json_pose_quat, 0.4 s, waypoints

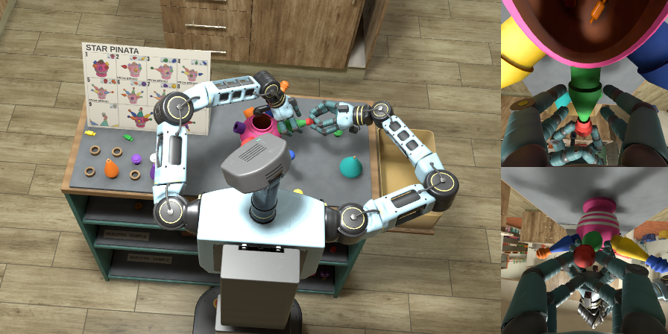R 499 -158 1056, 17 91 -39, -99 14 -9, 25, tips 19 -20 130, 19 21 131, -19 7 126, -19 -7 126. L 496 -97 1021, 4 -47 -88, 100 9 0, 51, tips 18 34 131, 19 -33 131, -19 -32 131, -19 32 131. Base. Camera -635 45 2566, 53 -1 -85, 5 -100 4
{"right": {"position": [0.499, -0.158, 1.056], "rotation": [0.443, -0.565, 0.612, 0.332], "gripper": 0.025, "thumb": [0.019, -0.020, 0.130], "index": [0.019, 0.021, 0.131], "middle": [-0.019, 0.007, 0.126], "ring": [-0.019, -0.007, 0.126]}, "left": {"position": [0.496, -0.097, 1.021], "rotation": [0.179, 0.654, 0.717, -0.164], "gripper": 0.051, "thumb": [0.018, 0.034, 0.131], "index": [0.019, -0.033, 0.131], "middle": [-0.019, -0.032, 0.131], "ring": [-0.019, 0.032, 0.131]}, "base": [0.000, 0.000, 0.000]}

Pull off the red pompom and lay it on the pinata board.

{"right": {"position": [0.500, -0.152, 1.062], "rotation": [0.417, -0.587, 0.620, 0.312], "gripper": 0.010, "thumb": [0.019, -0.016, 0.129], "index": [0.019, 0.013, 0.129], "middle": [-0.019, 0.013, 0.129], "ring": [-0.019, -0.013, 0.129]}, "left": {"position": [0.496, -0.098, 1.019], "rotation": [0.179, 0.656, 0.714, -0.168], "gripper": 0.053, "index": [0.019, -0.035, 0.131], "middle": [-0.019, -0.034, 0.131], "ring": [-0.019, 0.034, 0.131]}}
